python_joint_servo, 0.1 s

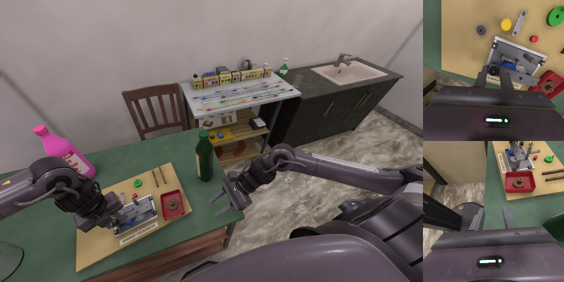R joints -2 70 -25 123 -52 12 29, 320 -131 91, 1 76 -64, 100 -1 0, 40. L joints 83 50 -101 109 -76 -10 167, 422 203 71, 0 0 -100, 33 -95 0, 27. Torso joints 704. Base. Camera 127 -32 665, 62 -27 -73, -40 -92 0
right.servo_j([-0.039, 1.225, -0.434, 2.152, -0.905, 0.203, 0.513])
right.gripper.move(0.040)
left.servo_j([1.450, 0.867, -1.762, 1.899, -1.322, -0.168, 2.921])
left.gripper.move(0.027)
torso.move(0.704)
base.move(0.000, 0.000, 0.000)

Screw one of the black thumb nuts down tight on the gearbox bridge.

left.servo_j([1.446, 0.867, -1.759, 1.897, -1.323, -0.169, 2.945])
left.gripper.move(0.009)
